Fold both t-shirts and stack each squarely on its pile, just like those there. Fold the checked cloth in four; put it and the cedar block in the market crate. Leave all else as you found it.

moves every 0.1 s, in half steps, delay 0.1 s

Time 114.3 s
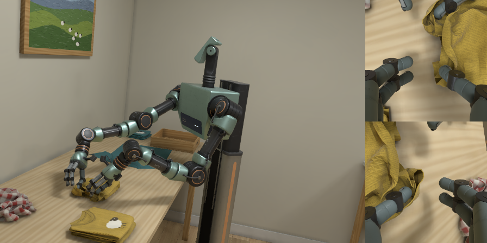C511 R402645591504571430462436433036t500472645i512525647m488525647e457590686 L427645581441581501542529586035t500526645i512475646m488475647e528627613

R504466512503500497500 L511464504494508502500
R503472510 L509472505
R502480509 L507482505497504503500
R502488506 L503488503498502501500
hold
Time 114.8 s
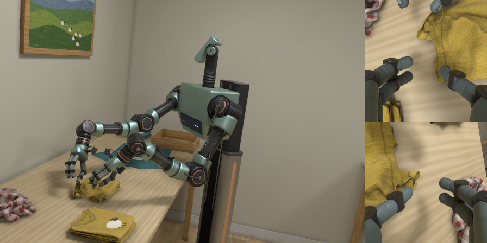C511 R402638592504572431461438432036t500473645i512525647m488525647e459592687 L429638582440580501546534582036t500527645i512474646m488474647e528627612

hold
hold
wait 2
R503490503e494486499 L503492503e499492498
R503480503e494474499 L501480502e499480498
R503466503e494460499 L501466502e497468500
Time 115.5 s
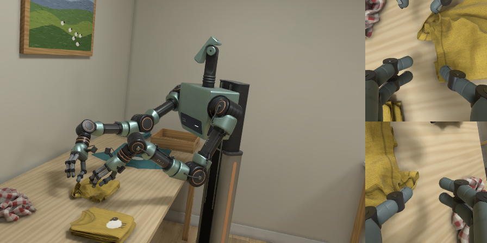C511 R402636592505572431461438432036t500473645i512525647m488525647e459591687 L429637582440580501546534582036t500527645i512474646m488474647e528625612

R504454505e496454498 L501454502e496458498
R504444505e497450500 L503446503e496454498
R504442505e496448498 L501442502e495450497
R503446503e496446498 L501446502e496452498
R503446503e496446498 L501446502e496452498
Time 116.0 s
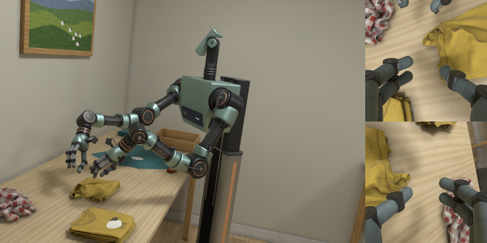C511 R402624593505572431461438432036t500473645i512525647m488525647e459580687 L429624582440580501546534582036t500527645i512474646m488474647e528613612

R503450503e496446498 L501450502e497452500
R503452503e494446499 L501452502e497452500
R503452503e494446499 L501452502e497454500
R503450503501500502500e494446499 L501452502e497454500
R503452503e496448498 L501452502e497454500
